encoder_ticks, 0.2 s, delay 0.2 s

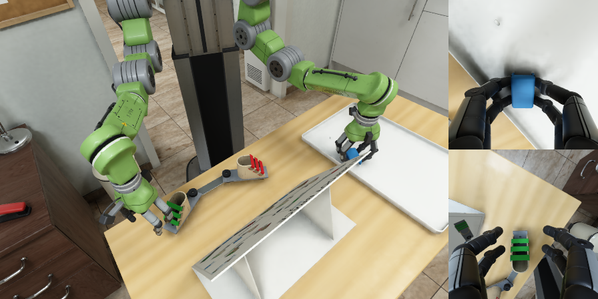R joints -1 22 65 16 133 130 -103, 620 -193 125, 0 0 -100, -55 -83 0, 66, tips 18 -41 147, 18 41 146, -18 41 146, -18 -41 146. L joints 34 -15 71 48 47 -129 -82, 431 433 22, 0 0 -100, 7 100 0, 31, tips 18 23 146, 18 -24 146, -18 -24 146, -18 23 145. Torso joints 683. Base. Camera 988 15 713, -69 0 -72, 11 99 -10
2042,2300,2788,2234,3559,3529,875,66,18,-41,147,18,41,146,-18,41,146,-18,-41,146,2437,1873,2852,2591,2578,581,1119,31,18,23,146,18,-24,146,-18,-24,146,-18,23,145,683,0,0,2048

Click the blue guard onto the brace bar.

2042,2299,2789,2234,3559,3529,875,66,18,-41,147,18,41,146,-18,42,146,-18,-41,146,2432,1849,2948,2570,2637,494,1178,16,18,-10,128,18,24,115,-18,24,115,-18,-24,116,683,0,0,2048
